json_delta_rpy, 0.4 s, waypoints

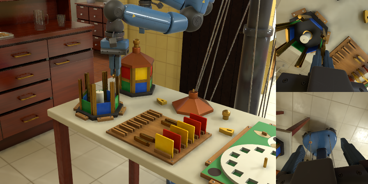R 449 -105 205, 0 0 -100, 0 -100 0, 94. L 382 491 157, 0 0 -100, -99 -13 0, 9. Base. Camera -33 1514 526, 28 -88 -38, -95 -31 1

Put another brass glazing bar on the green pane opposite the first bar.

{"right": {"position": {"x": 0.1, "y": 0.0, "z": -0.1}}, "left": {"position": {"x": -1.2, "y": 0.4, "z": -38.7}, "rotation": {"roll": 0.0, "pitch": 0.0, "yaw": -1.0}, "grip": 0.00}, "base": {"forward": 0.0, "left": -0.1, "turn_left": 0.0}}
